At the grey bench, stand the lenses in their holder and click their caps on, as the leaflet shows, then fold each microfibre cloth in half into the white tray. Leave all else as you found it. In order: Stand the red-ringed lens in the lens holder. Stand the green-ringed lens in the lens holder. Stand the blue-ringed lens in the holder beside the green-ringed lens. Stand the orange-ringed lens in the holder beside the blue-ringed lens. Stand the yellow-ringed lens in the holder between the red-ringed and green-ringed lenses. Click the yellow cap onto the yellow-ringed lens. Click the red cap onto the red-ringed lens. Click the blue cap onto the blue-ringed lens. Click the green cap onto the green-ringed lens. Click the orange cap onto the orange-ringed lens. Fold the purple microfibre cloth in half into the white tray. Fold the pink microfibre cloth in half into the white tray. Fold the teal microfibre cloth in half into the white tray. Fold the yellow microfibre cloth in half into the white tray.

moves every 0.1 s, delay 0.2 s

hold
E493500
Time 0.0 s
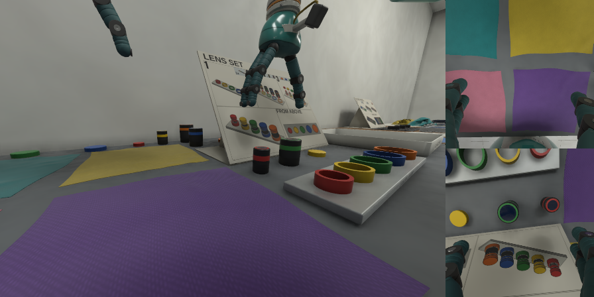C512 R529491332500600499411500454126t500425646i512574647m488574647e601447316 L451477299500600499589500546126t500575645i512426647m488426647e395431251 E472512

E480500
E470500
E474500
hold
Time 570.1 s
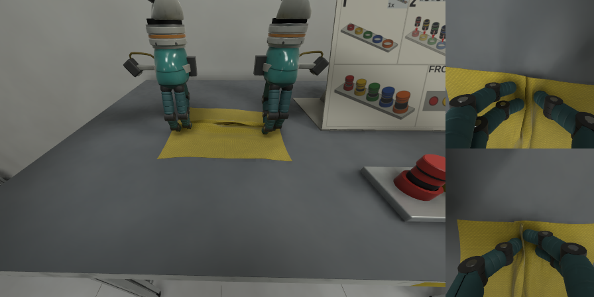C540 R526544326500600498501498400007t500495645i512512647m488527646e590479289 L477546324500600498499502600014t500525644i512488645m488499644e412479289 E500540

Rt500505497i500493498m500494499 Lt500496499i500503500m500504499
Rt500507496i500492498m500493499 Lt500495499i500503500
Lm500504499
Lt500497500i500503500
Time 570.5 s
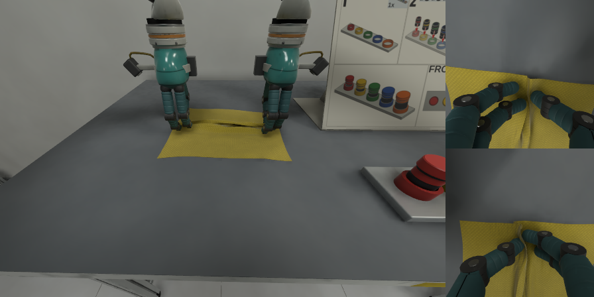C540 R526544326500600498501498400003t500498644i512510646m488525646e590479289 L477546324500600498499502600008t500522644i512491645m488502644e412479289 E500540

Rm500497499
Ri500493498 Lt500498500i500503500
Lt500497499i500504499
hold
hold
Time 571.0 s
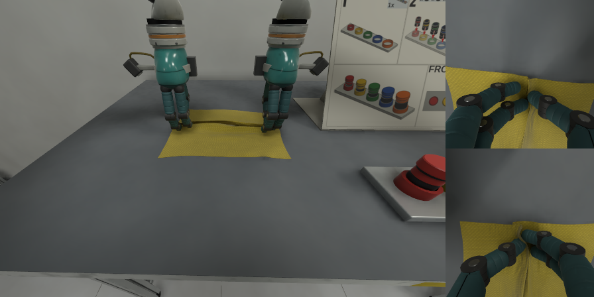C540 R526544326500600498501498400000t500499644i512510646m488521645e590479289 L477546324500600498499502600003t500518643i512493645m488504644e412480289 E500540

Lt500498500
hold
hold
Lt500498500i500502500
L500501500
hold
Lt500497499m500502499
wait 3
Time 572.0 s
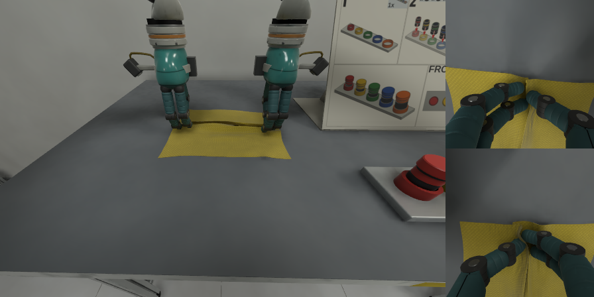C540 R526544326500600498501498400000t500499644i512510646m488521645e590479289 L477546324500600498499502600000t500517644i512497644m488504644e412480289 E500540

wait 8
R501502501t500509496i500490497m500496499 Lt500493498i500504498m500505498
R501501501t500511494i500488495m500494498 Lt500491496i500506497m500507496
Rt500511494m500494498
Rt500511494m500495499 Lt500492497i500504498
L500501500
Lt500492497
Ri500487495
hold
hold
R501499501 L500499500
R501497501 L500497500
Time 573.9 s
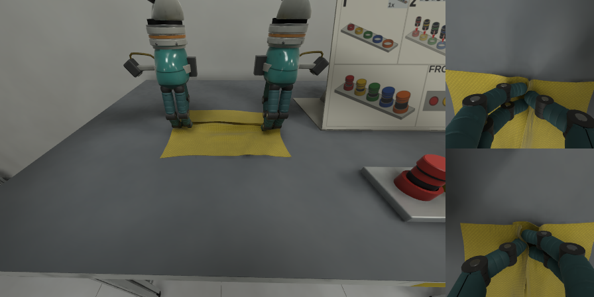C540 R526544326500600498501498400000t500500644i512510646m488517644e590479288 L477546324500600498499502600000t500515643i512500643m488504644e412480289 E500540

R500496500 L500495500
R500495500 L500495500
R500495500 L500495500
R500495500 L500495500
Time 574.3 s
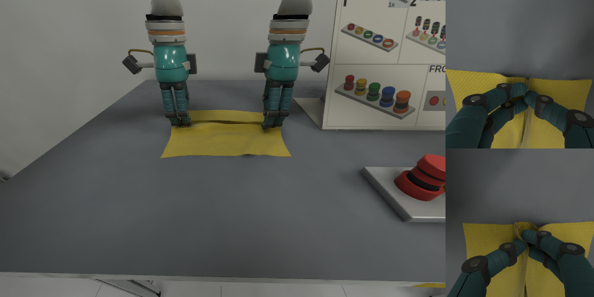C540 R528540327500600498501498400000t500499644i512510646m488517644e592476289 L479542324500600498499502600000t500514643i512501643m488504644e414476290 E500540

R500496500t500512494 L500495500
R500496500 L500496500
Rm500496499 L500498500
R500499500
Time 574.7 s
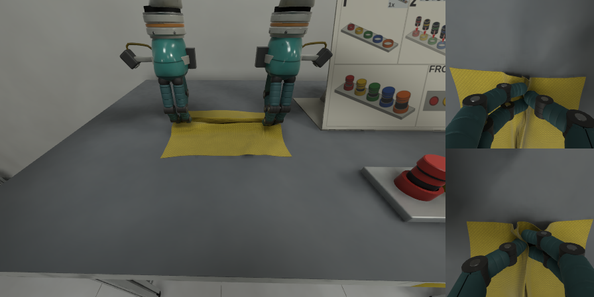C540 R528539327500600498501498400000t500500644i512510646m488517644e592476289 L479541325500600498499502600000t500514643i512501643m488504644e414476290 E500540

hold
Ri500486495
L500499500
R500497500 L500496500
R500493500 L500493499
R500491499t500512493 L500492498
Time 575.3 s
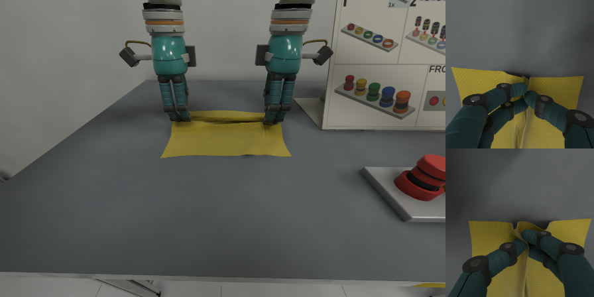C540 R528538327500600498501498400000t500500644i512510647m488517644e592475289 L479540325500600498499502600000t500514643i512501643m488504644e413475290 E500540

R500492499 L500492498
R500493500 L500491498
R500493500 L500491498
R500492500 L500491499500501500500
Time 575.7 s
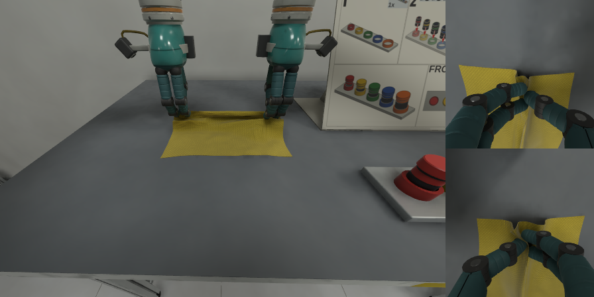C540 R528534326500600498501498400000t500500644i512510647m488517644e592473290 L479536324500600498499502600000t500514643i512501643m488504644e413473291 E500540

R500492500 L500491499
R500492500 L500491498
R500492499 L500492498
R500492499500501500500 L500492498
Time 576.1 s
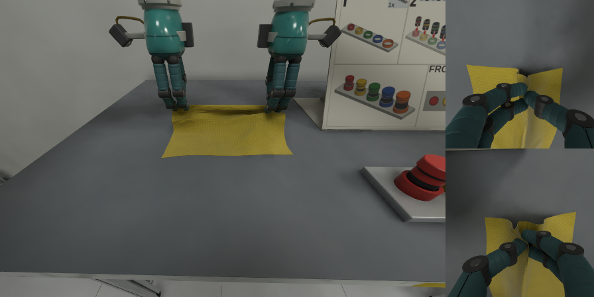C540 R528531326500600498501498400000t500500644i512510647m488517644e592472290 L479532323500600498500502600000t500514643i512501643m488504644e412472291 E500540

R500493500 L500492498
R499495500 L500495499
hold
R500500500
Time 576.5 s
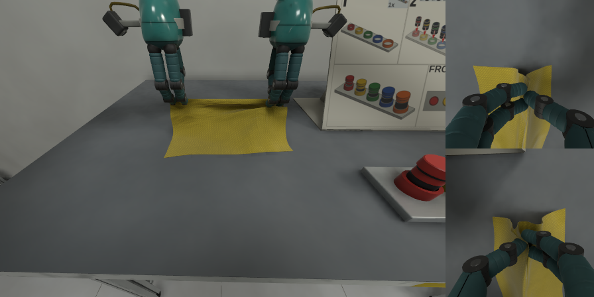C540 R528527326500600498500498400000t500500644i512510647m488517644e593470290 L479528322500600498500502600000t500514643i512501643m488504644e412470291 E500540

Rm500496499
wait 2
R500496499501500500500 L500496500501500500500
R500491498 L500491499
R500487498502500500500 L499487498502500500500
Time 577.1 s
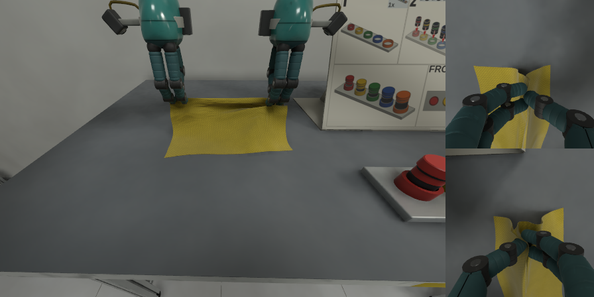C540 R528527326500600498500498400000t500500644i512510647m488516644e593470290 L479528322500600498500502600000t500514643i512501643m488504644e412469291 E500540

R500487498 L499487497
R500487498502500500500e502490500 L500487497501500500500
R500487498e502490500 L501488498502500500500
R500487498501500500500e502492500 L500487498
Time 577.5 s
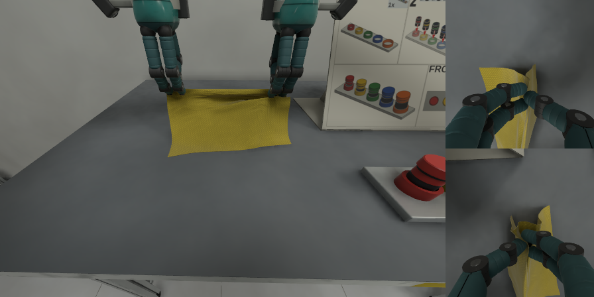C540 R526524324500600501500501400000t500500644i512510647m488516644e592470289 L477525321500600500500500600000t500514643i512501643m488504644e409469290 E500540

R499488498501500500500 L499488498501500500500
R499487498502500500500 L500487498501500500500
R500486498 L500487498502500500500
R500486498501500500500 L500487498
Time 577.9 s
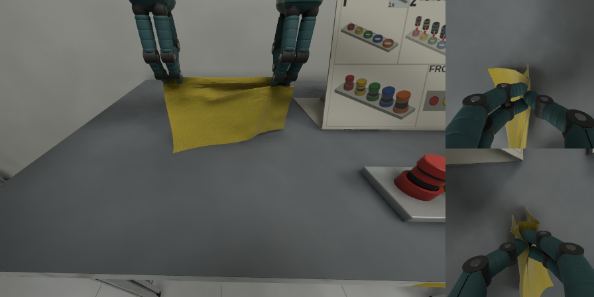C540 R528516324500600503500503400000t500500644i512510647m488516644e594464290 L479517321500600503500497600000t500514643i512501643m488504644e410464291 E500540

R500487498502500500500 L500487498502500500500
R500486498504500500500 L499487498503500500500
R499484498505500500500 L499485498505500500500
R499483498506500500500 L500484498507500500500
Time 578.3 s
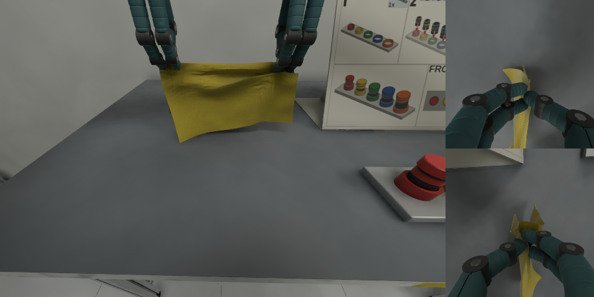C540 R528510324500600506500506400000t500500644i512510647m488516644e595461290 L479511320500600506500494600000t500514643i512501643m488504644e409461290 E500540

R499483498507500500500 L500484497507500500500
R499483497507500500500 L499484497506500500500
R499482497506500500500 L499483498506500500500
R499482498506500500500 L499483498506500500500
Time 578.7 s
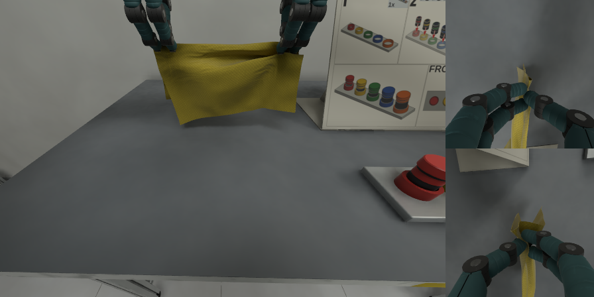C540 R527502323500599516500516401000t500500644i512510647m488516644e597457289 L479504319500599516500484599000t500514643i512501643m488504644e408457290 E500540

R499483498506500500500 L499484498506500500500e497487497
R499483498506500500500 L499483498507500500500
R499483498506500500500 L499483498507500500500
R499485498506500500500 L499486498506500500500
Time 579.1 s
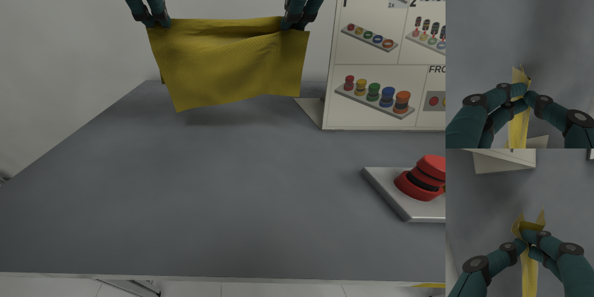C540 R525497321500597526500526403000t500500644i512510647m488516644e596455288 L476499318500597526500474597000t500514643i512501643m488504644e404455288 E500540

R499485498505500500500 L499486498505500500500
R499490499503500500500 L500491499503500500500
L500497500
hold
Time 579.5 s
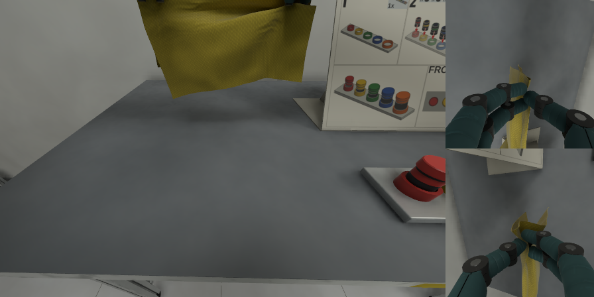C540 R525490320500594534500534406000t500500644i512510647m488516644e596452287 L476493317500594534500466594000t500514643i512501643m488504644e403451286 E500540

hold
hold
hold
hold
hold
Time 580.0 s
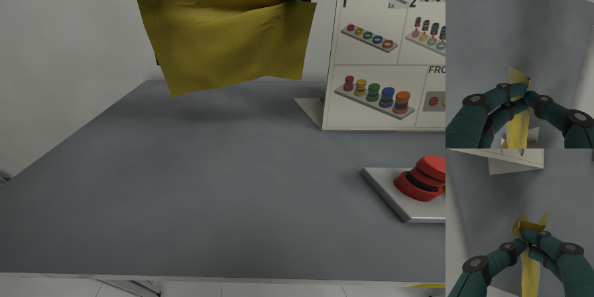C540 R525490321500594534500534406000t500500644i512510647m488516644e596451287 L476493317500594534500466594000t500514643i512501643m488504644e403451286 E500540

hold
hold
hold
hold
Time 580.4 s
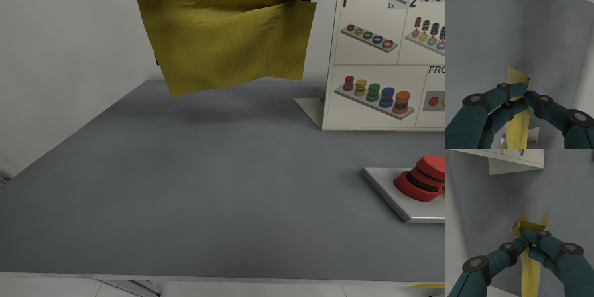C540 R525490321500594534500534406000t500500644i512510647m488516644e596451287 L476493317500594534500466594000t500514643i512501643m488504644e403451286 E500540

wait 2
B500499500
B500497500
B500495500
B499494500
R501500500 B499492500
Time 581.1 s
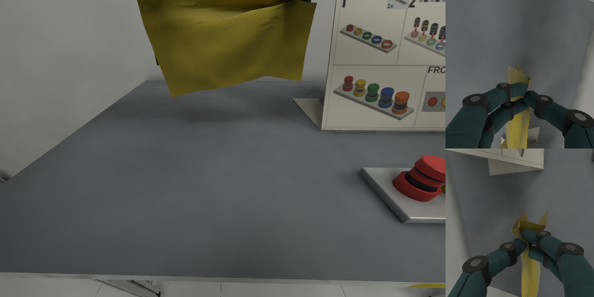C540 R525490321500594534500534406000t500500644i512510647m488516644e596451287 L476493317500594534500466594000t500514643i512501643m488504644e403451286 E500540

B499490500
B500488500
B499487500
B499485500
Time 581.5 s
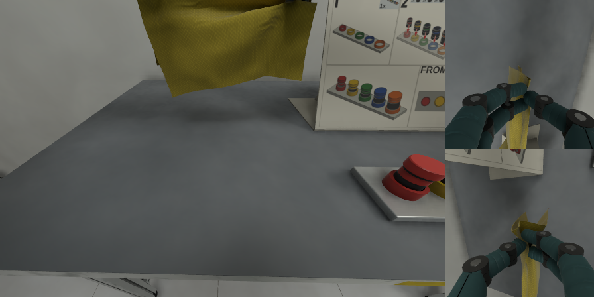C539 R528487323500594534500534406000t500500644i512510647m488516644e599448289 L479490320500594534500466594000t500514643i512501643m488504644e406448290 E500540

B499484500
B499482501
B499481501
B499479500
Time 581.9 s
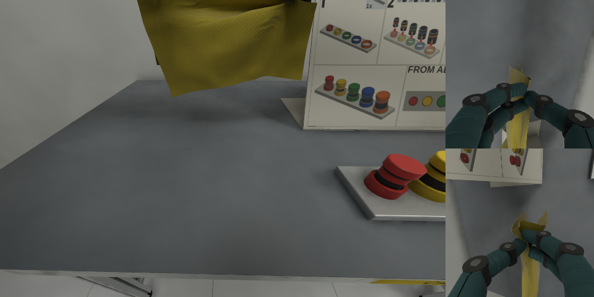C540 R529489322500594534500534406000t500500644i512510647m488516644e600450288 L480492318500594534500466594000t500514643i512501643m488504644e407450288 E500540

B498477500
B498476500
B498475500
B499474500
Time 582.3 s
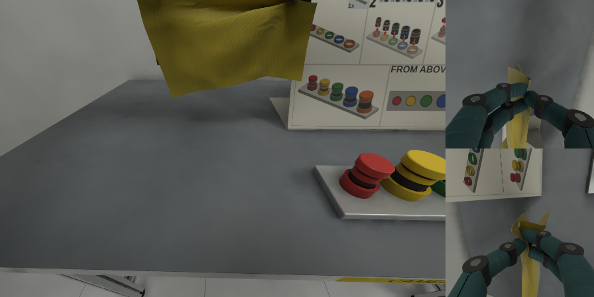C540 R528489323500594534500534406000t500500644i512510647m488516644e599450289 L479491320500594534500466594000t500514643i512501643m488504644e406449289 E500540

B499472500
B498471500
B498469501
B498468501
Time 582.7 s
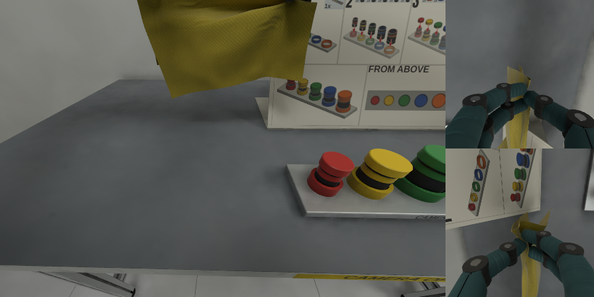C540 R528488322501594534500534406000t500500644i512510647m488516644e598449288 L479491319500594534500466594000t500514643i512501643m488504644e405449288 E500540

B498468500
B498467500
B498466500
B497465500
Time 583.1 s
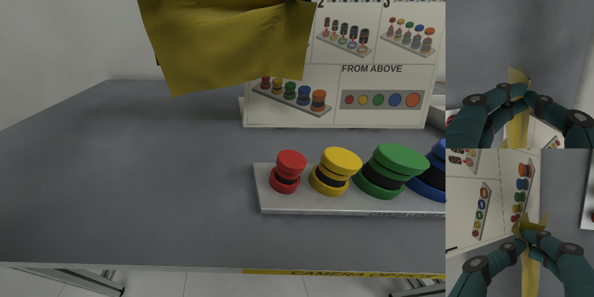C540 R527491324500594534499534406000t500500644i512510647m488516644e596452290 L478493321500594534501466594000t500514643i512501643m488504644e403451291 E500540

B497464500
B498463501
B498462501
B497462500
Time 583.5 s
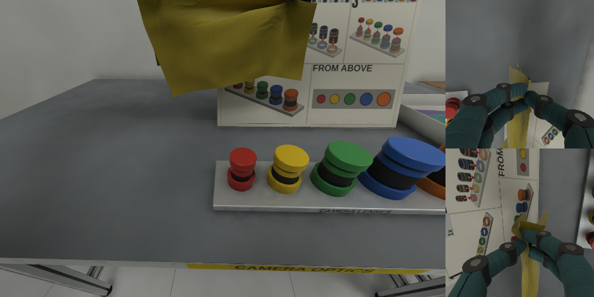C540 R526489321501594534498534406000t500500644i512510647m488516644e595450286 L478491319501594534502466594000t500514643i512501643m488504644e402449290 E500540

B497461500
B498461500
B498461501
B497460501
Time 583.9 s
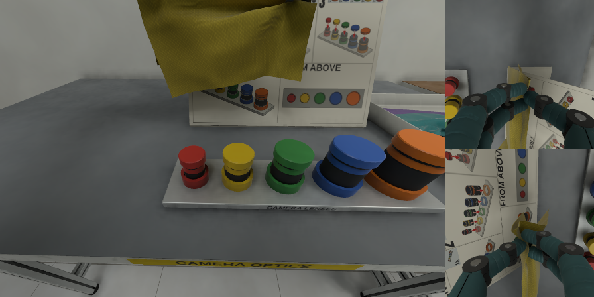C540 R528491322500594534500534406000t500500644i512510647m488516644e597452289 L479493319500594534500466594000t500514643i512501643m488504644e404452288 E500540

B497460500
B497460500
B498460500
B498459501
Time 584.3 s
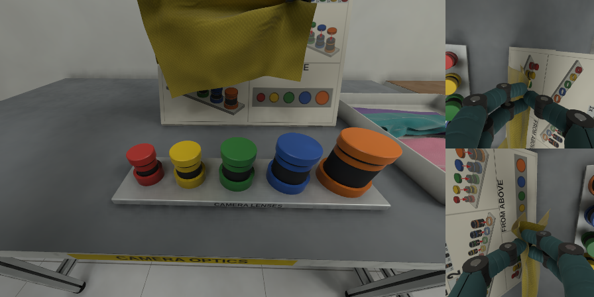C540 R528490324500594534500534406000t500500644i512510647m488516644e600451290 L480492320500594534500466594000t500514643i512501643m488504644e406450290 E500540

B497459501
B497460500
B497460500
B498460500
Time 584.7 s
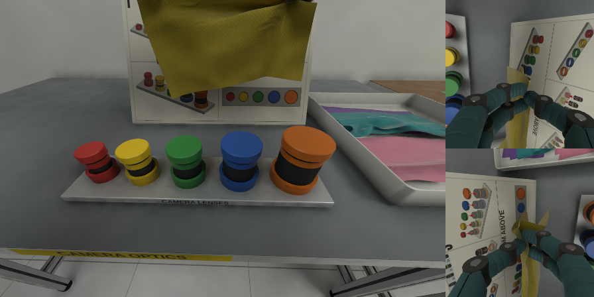C540 R530490320500594534500534406000t500500644i512510647m488516644e601451286 L481492316500594534500466594000t500514643i512501643m488504644e408450286 E500540

B498461500
B498461500
B497461501
B497462501
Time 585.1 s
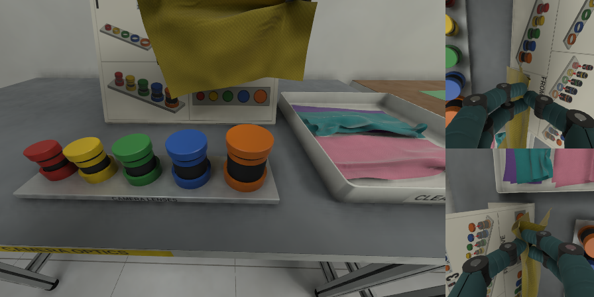C540 R529493319501594534499534406000t500500644i512510647m488516644e598454284 L480496316500594534501466594000t500514643i512501643m488504644e405454286 E500540

B497463500
B498464500
B498464500
B498465501
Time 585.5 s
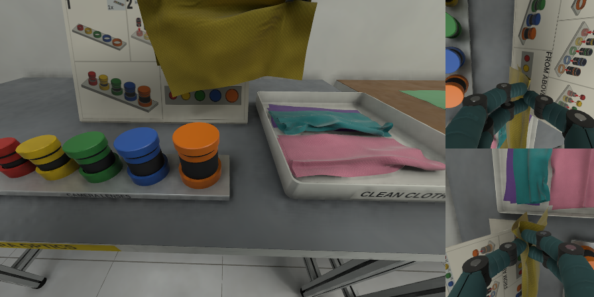C540 R528490322500594534500534406000t500500644i512510647m488516644e597451288 L479492318500594534500466594000t500514643i512501643m488504644e404450288 E500540

B498466501
B498467500
B498468500
B498469500
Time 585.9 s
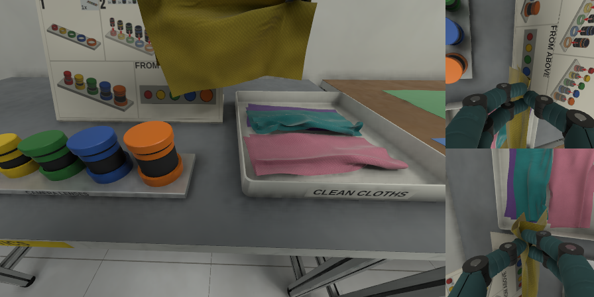C540 R527492319501594534499534406000t500500644i512510647m488516644e596453284 L478494316500594534501466594000t500514643i512501643m488504644e403452286 E500540

B498470500
B498471500
B498473501
B498474501
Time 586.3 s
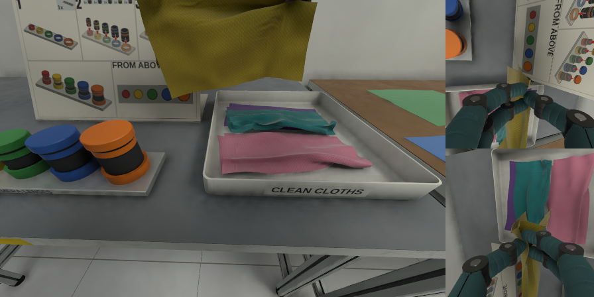C540 R525488321500594534500534406000t500500644i512510647m488516644e595449288 L476491318500594534500466594000t500514643i512501643m488504644e401449287 E500540

B498475500
B499477500
B499478500
B499479500
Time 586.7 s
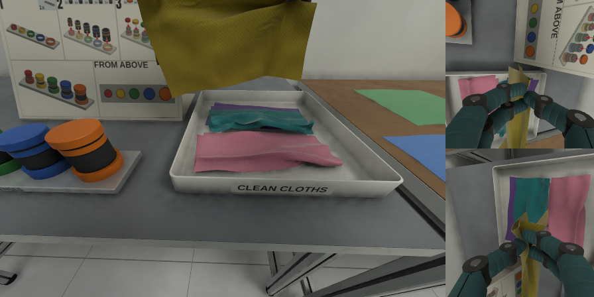C540 R527489321500594534499534406000t500500644i512510647m488516644e597451287 L479492318500594534501466594000t500514643i512501643m488504644e404450288 E500540

B499481500
B499483500
B499484500
B499486500
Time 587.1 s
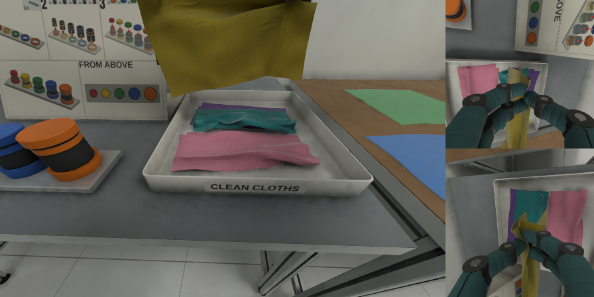C539 R527489322500594534500534406000t500500644i512510647m488516644e598450288 L478491318500594534500466594000t500514643i512501643m488504644e405449287 E500540

B499488500
B499489500
B499491500
B499492500
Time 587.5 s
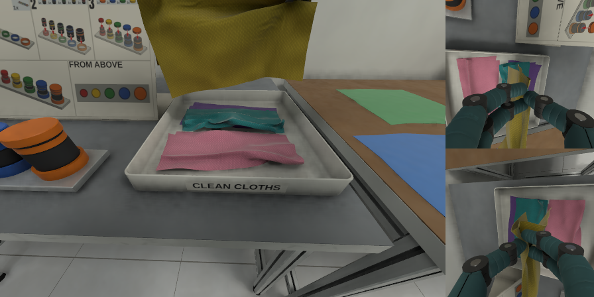C540 R526492322500594534500534406000t500500644i512510647m488516644e597453288 L477495319500594534500466594000t500514643i512501643m488504644e403453288 E500540

B500494500
B500496501
B500498500
hold
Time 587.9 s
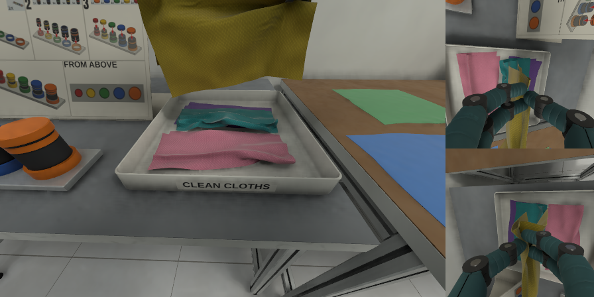C540 R526491326500594534499534406000t500500644i512510647m488516644e597452292 L477494323500594534501466594000t500514643i512501643m488504644e403452293 E500540

hold
hold
hold
hold
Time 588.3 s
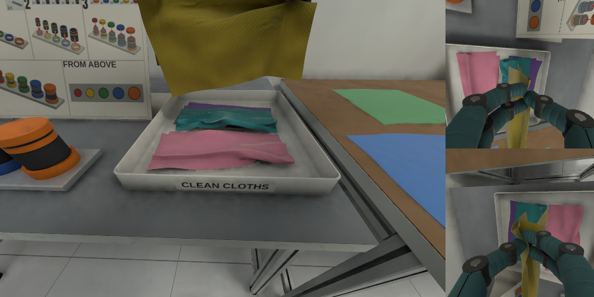C540 R525491326501594534499534406000t500500644i512510647m488516644e597452292 L477494323500594534501466594000t500514643i512501643m488504644e403452293 E500540

hold
hold
R501506500500499502500 L501503499500499502500
R502512501500498503500 L503507498500498503500
R503515501500498504500 L504509497500498504500
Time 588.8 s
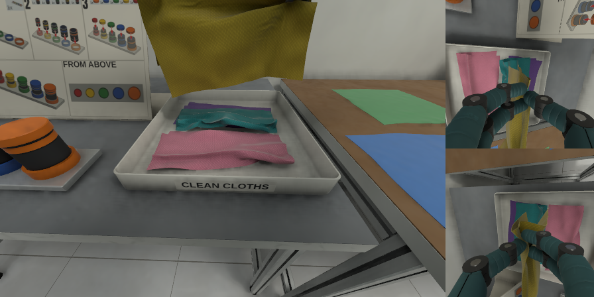C540 R525491326501594534499534406000t500500644i512510647m488516644e597452292 L477494323500594534501466594000t500514643i512501643m488504644e403452293 E500540

R503515501500498504500 L504508497500498504500
R503515500500497504500 L504508497500498504500
R503515500500497504500 L503509497500497504500e510495504
R503515501500498504500 L503509497500497504500e509492503
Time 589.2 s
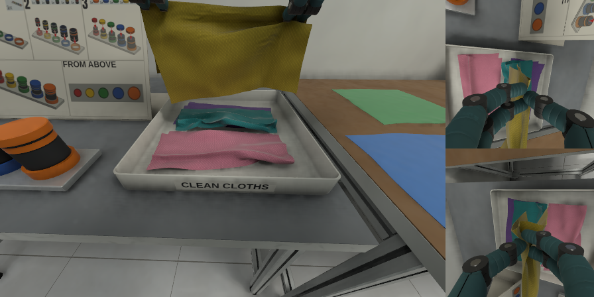C540 R526497326495594534500534406000t500500644i512510647m488516644e601457290 L478497322494594534500466594000t500514643i512501643m488504644e407452295 E500540

R502515501500498504500 L504508498500498504500e510493503
R502516501500498504500 L503508498499498504500e510494503
R503516501500498504500 L503507498499498503500e509494503
R503513500500498503500 L503507498500498502500e508494502
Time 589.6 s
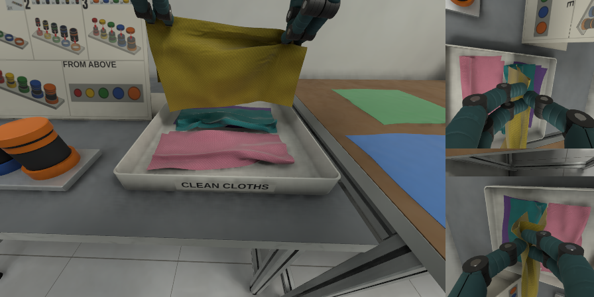C540 R527504327488593533502534406000t500500644i512510647m488516644e605461287 L479501320487593534498466594000t500514643i512501643m488504644e412450296 E500540

R502509500500498502500 L503506498500499502500e508496502
R501508500500499502500 L502506498500499502500e506497501
R501510500499499502500 L502507498500499502500
R501509500500499502500 L502506499500499502500
